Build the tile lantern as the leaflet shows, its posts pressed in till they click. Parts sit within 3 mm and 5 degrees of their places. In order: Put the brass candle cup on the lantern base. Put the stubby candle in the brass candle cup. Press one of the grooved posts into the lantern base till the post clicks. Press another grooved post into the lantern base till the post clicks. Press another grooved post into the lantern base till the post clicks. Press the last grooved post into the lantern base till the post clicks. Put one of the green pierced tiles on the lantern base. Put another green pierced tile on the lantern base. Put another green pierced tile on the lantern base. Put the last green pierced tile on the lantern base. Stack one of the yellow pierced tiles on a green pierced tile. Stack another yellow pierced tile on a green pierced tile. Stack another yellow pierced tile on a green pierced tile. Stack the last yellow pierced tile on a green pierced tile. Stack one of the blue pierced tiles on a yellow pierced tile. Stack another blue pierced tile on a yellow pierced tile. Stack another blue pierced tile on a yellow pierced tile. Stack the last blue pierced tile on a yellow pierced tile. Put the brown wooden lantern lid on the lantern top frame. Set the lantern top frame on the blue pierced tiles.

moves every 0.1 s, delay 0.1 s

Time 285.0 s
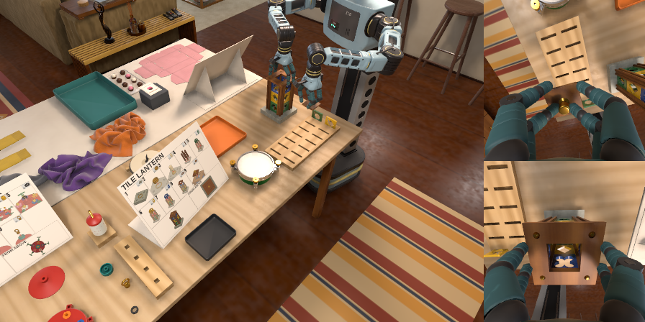C546 R543737618500600500430500571103t519441631i519560632m481560632r481441632e539686694 L566725551500600500453500588033t519525631i519475631m481486629r481514629e641682562

hold
Rt500508501i500489502m500489502r500511502
Rt500499500i500499500m500499500r500499500
Rt500498500i500502500m500502500r500498500
Rt500496500i500504500m500504500r500496500
Rt500496501
Ri500503500
R501499501t500498500i500502500m500502500r500499500
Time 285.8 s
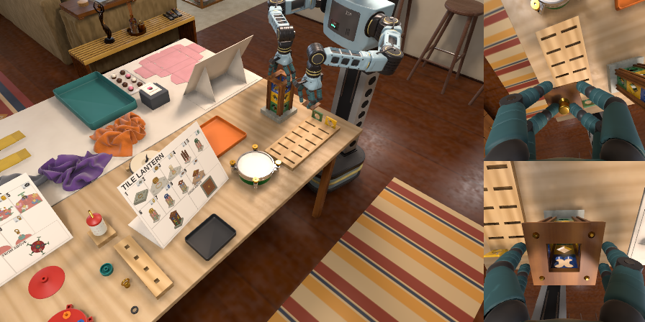C546 R543737618500600500430500571111t519436631i519563631m481563631r481436631e539686694 L566725551500600500453500588033t519525631i519475631m481486629r481514629e641682562

Rr500499500
Ri500501500r500499500
Rm500501500r500499500
R501496502r500499500
R501490502
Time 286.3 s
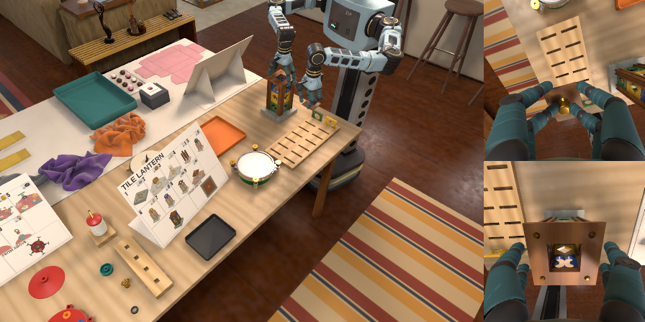C546 R543737618500600500430500571112t519434631i519566631m481566631r481435631e539686694 L566725551500600500453500588033t519525631i519475631m481486629r481514629e641682562

R501486502
R500485502
R501488502
hold
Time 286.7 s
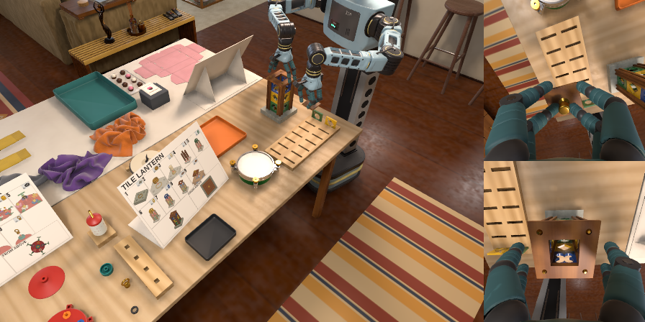C546 R543732618500600500430500571112t519434631i519566631m481566631r481434631e539684694 L566725551500600500453500588033t519525631i519475631m481486629r481514629e641682562

hold
R500499501
hold
hold
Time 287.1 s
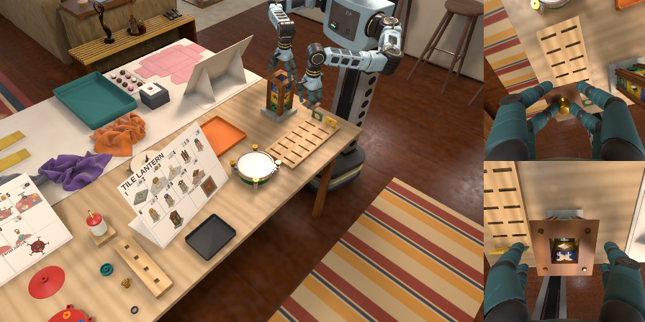C546 R543731618500600500430500571112t519434631i519566631m481566631r481434631e539683694 L566725551500600500453500588033t519525631i519475631m481486629r481514629e641682562

R497494507 L497498510
R493488515 L493498519
R483484531 L487498535
R474485546 L482498548
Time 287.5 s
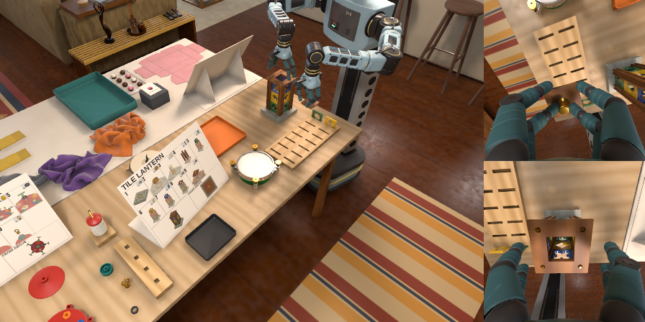C546 R541729620500600500430500571112t519434631i519566631m481566631r481434631e538683696 L564725554500600500453500588033t519525631i519475631m481486629r481514629e640682562

R466485558 L477497561
R462485565 L474497567
R461485567 L473497570
R461485568 L474497570
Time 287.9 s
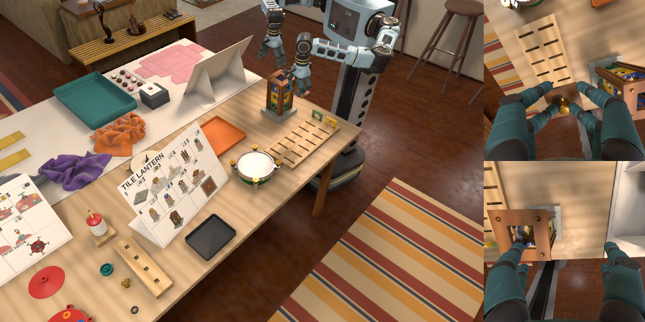C546 R529724639500600499430501571112t519434631i519566631m481566631r481434631e532681713 L556724574500600500453500588033t519525631i519475631m481486629r481514629e633682565

R461485567 L474497569
R461485567 L474497568
R463485563 L476498563
R467487558 L479498557501501501500
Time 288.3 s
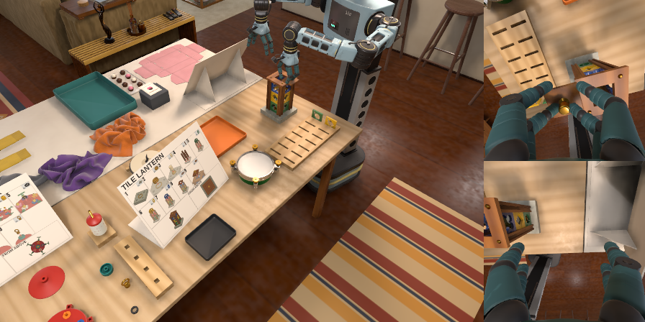C546 R515719661500600499430501571112t519434631i519566631m481566631r481434631e530681733 L546723598500600500453501588033t519525631i519475631m481486629r481514629e619682572

R472489548 L483499547
R478491539 L487499537
R485493527 L492503523
R491496517 L497506512
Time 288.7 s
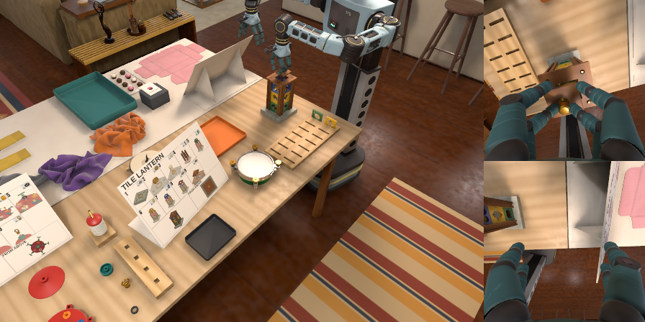C546 R505715678501600499430501571112t519434631i519566631m481566631r481434631e532680746 L539723614500600500453500588033t519525631i519475631m481486629r481514629e609681582

R496498508 L500508503
L501507500
L501506499
R502499500 L502504500
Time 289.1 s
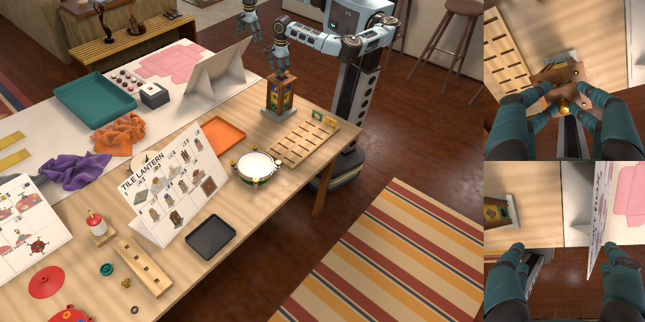C546 R503715681500600499430501571112t519434631i519566631m481566631r481434631e533680749 L538726616500600500453500588033t519525631i519475631m481486629r481514629e608682583

hold
L502500500
hold
hold
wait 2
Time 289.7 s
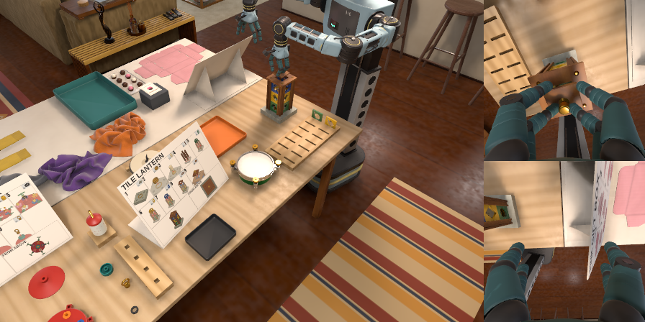C546 R503715681500600499430501571112t519434631i519566631m481566631r481434631e533680749 L538727616500600500453499589033t519525631i519475631m481486629r481514629e608683583

hold
R502499499 L502500498
R503499498 L503500498
hold
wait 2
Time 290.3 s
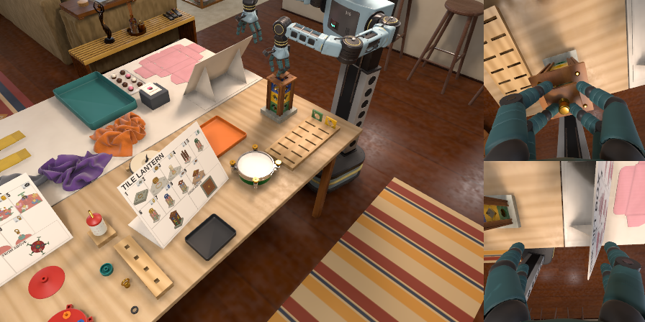C546 R503715681500600499430501571112t519434631i519566631m481566631r481434631e533680748 L539727615500600500453499589033t519525631i519475631m481486629r481514629e608683583

hold
L502503499500501500500
L502507499
L502510499500502500500
L502510499
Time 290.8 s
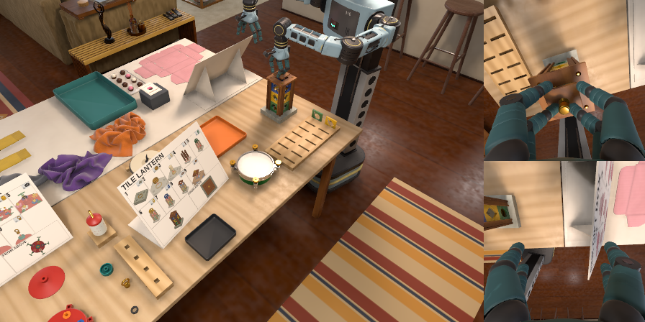C546 R504715681500600499430501571112t519434631i519566631m481566631r481434631e533680748 L539729615500600500454500589033t519525631i519475631m481486629r481514629e608683583

L502509500
L502507500
L502504500
hold
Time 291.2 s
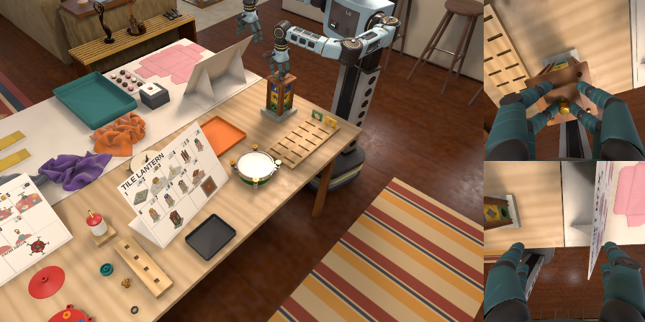C546 R504715681500600499430501571112t519434631i519566631m481566631r481434631e533680748 L539732615500600500455500589033t519525631i519475631m481486629r481514629e608685583

L501501499
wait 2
Lm500512495r500487495
Lm500504498r500496498
Lt500501500i500499500m500499500r500501500
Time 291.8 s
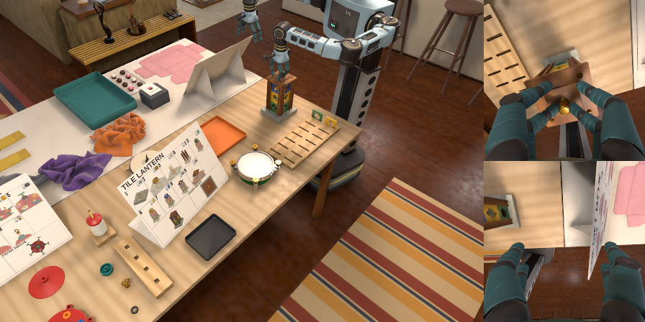C546 R504715681500600499430501571112t519434631i519566631m481566631r481434631e533680748 L539732615500600500455500589033t519525631i519475631m481485629r481515629e608685582

L501498499i500499500m500498500r500502500
L502490499i500501500m500499500
L504480499i500501500
L517473493
L533473485m500496500r500504500
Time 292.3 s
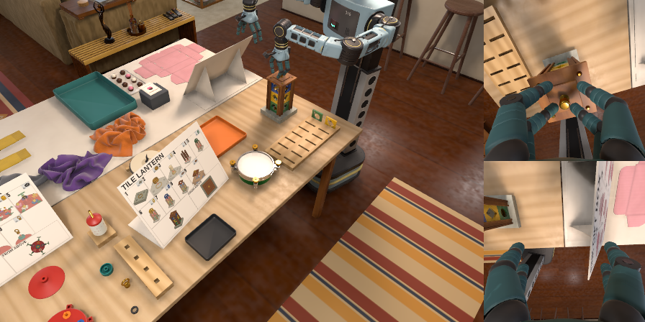C546 R503715680500600499430501571112t519434631i519566631m481566631r481434631e533680748 L539728615500600500455499589034t519526631i519476631m481484629r481517629e608684582

L551482476t500499500m500494501r500506501
L564491470m500494502r500506501
L571499466m500495502r500505501
L572502466r500503501
